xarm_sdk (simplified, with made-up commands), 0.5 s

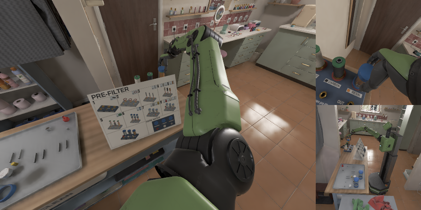R 560 -632 157, 7 16 -98, 91 -42 0, 73, tips 15 3 125, 24 91 126, 6 90 126, -10 40 64. Base. Head -49 48. Camera 102 -59 569, 44 -50 -75, -75 -66 0
arm.set_servo_cartesian([559.6, -632.5, 157.2, -179.8, -10.3, 65.3])
arm.set_gripper_position(644)
arm.move_thumb(15.2, 2.6, 124.6)
arm.move_index(23.9, 90.6, 125.7)
arm.move_middle(6.3, 90.1, 125.9)
arm.move_ring(-9.7, 40.3, 64.1)
base.move(0.0, 0.0, 0.0)
head.move(-48.7, 48.4)

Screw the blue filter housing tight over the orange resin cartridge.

arm.set_servo_cartesian([560.1, -631.6, 160.4, -180.5, -6.0, 71.9])
arm.set_gripper_position(688)
arm.move_thumb(15.2, 0.0, 124.6)
arm.move_index(23.9, 93.6, 125.7)
arm.move_middle(6.3, 93.0, 125.9)
arm.move_ring(-9.9, 39.9, 66.0)
